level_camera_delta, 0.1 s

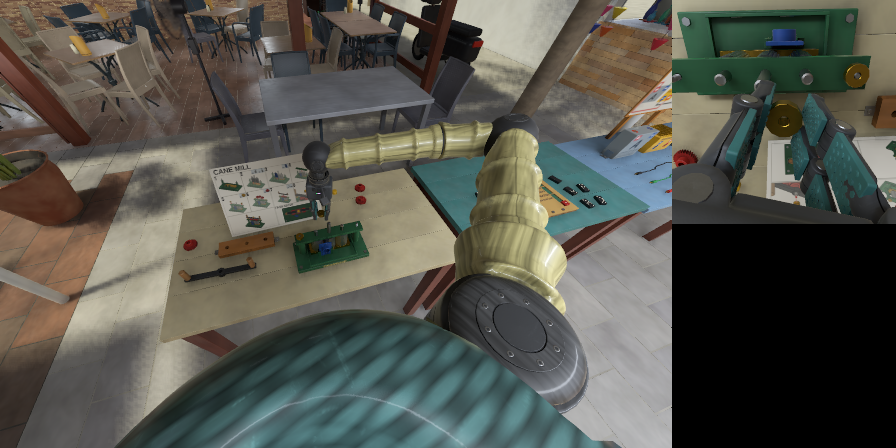R -54 616 555, -1 100 1, -100 -1 3, 27. Base. Head -33 51. Camera 842, 0 78 63, 100 0 0

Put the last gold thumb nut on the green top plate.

R554483510499474499473 B500500500
